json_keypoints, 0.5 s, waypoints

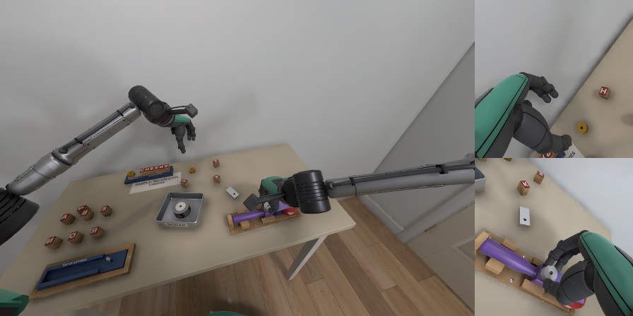R 430 -27 64, -1 1 -100, 93 37 0, 17, tips 14 30 123, 24 62 125, 5 62 124, -10 43 56, -22 41 51. L 592 279 152, 0 1 -100, -100 -1 0, 63, tips 15 -8 125, 24 -85 125, 6 -86 126, -10 -40 66, -21 -39 59. Base. Camera 151 14 488, 74 13 -65, 16 -99 -2
{"right": {"points": [431.0, -28.1, 184.0, 413.1, -34.3, 64.1, 447.2, -20.7, 64.0], "thumb": [14.1, 30.2, 123.4], "index": [24.3, 61.8, 124.6], "middle": [5.3, 62.2, 123.8], "ring": [-9.8, 43.0, 55.8], "little": [-21.7, 41.4, 51.2]}, "left": {"points": [592.3, 277.7, 271.6, 551.0, 278.1, 151.6, 633.9, 279.0, 151.7], "thumb": [15.4, -7.5, 124.5], "index": [23.7, -85.4, 125.4], "middle": [5.9, -85.6, 125.7], "ring": [-9.8, -39.9, 66.0], "little": [-21.5, -39.2, 59.3]}, "base": [0.0, 0.0, 0.000]}

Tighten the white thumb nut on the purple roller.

{"right": {"points": [429.3, -27.5, 182.6, 417.5, -26.6, 62.7, 439.6, -29.1, 62.6], "thumb": [18.9, 53.8, 114.5], "index": [21.6, 48.9, 120.0], "middle": [5.3, 52.0, 119.7], "ring": [-9.9, 43.3, 55.6], "little": [-21.4, 41.4, 51.2]}, "left": {"points": [592.0, 278.1, 272.5, 550.9, 278.5, 152.4, 633.8, 279.4, 152.6], "index": [23.7, -85.5, 125.4], "middle": [5.9, -85.4, 125.6], "ring": [-9.8, -39.8, 66.0], "little": [-21.4, -38.8, 59.4]}, "base": [0.0, 0.2, 0.000]}
